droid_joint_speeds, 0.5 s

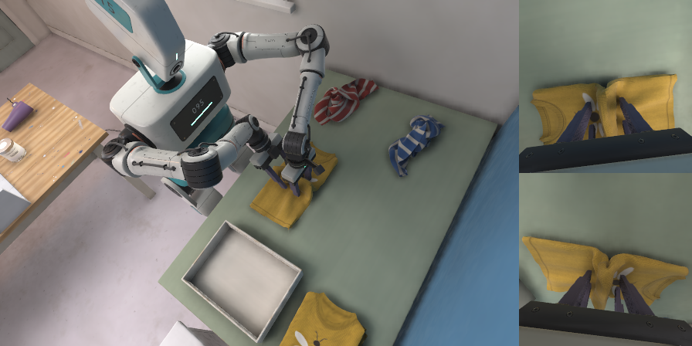R joints 105 -10 -118 110 -113 73 -52, 384 65 27, 50 0 -87, 1 100 0, 66. L joints 100 20 -114 98 97 -69 -106, 440 65 24, 0 0 -100, -1 -100 0, 66. Torso joints 300. Base. Camera 770 -321 1004, -43 30 -85, 80 57 -20

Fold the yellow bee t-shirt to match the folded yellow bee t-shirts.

[0.00, 0.00, 0.00, 0.00, 0.00, 0.00, 0.00, 0.54, 0.00, 0.00, 0.00, 0.00, 0.00, 0.00, 0.00, 0.55, 0.000, 0.000, 0.000, 0.000]
